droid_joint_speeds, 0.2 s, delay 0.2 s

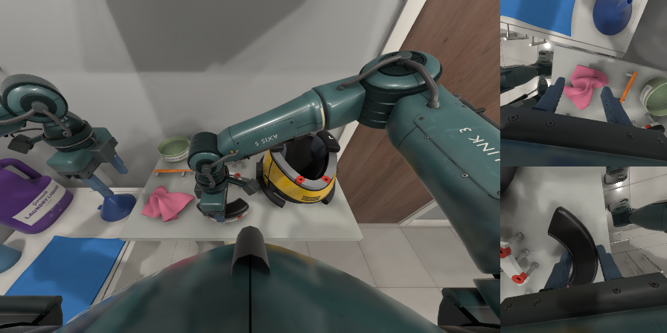R joints 100 -1 -109 101 -83 70 10, 334 78 65, 1 -1 -100, -100 1 -1, 43. L joints 93 78 -87 120 -86 95 -47, 369 340 149, 0 0 -100, 100 0 0, 60. Torso joints 430. Base. Head 0 47. Camera 109 0 478, 68 0 -73, 0 -100 0

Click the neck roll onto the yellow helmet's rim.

[0.31, 0.06, 0.24, 0.00, 0.36, 0.21, 1.03, 0.70, 0.00, 0.00, 0.00, 0.00, 0.00, 0.00, 0.00, 0.45, 0.000, 0.000, 0.000, 0.00, 0.00, 0.00]
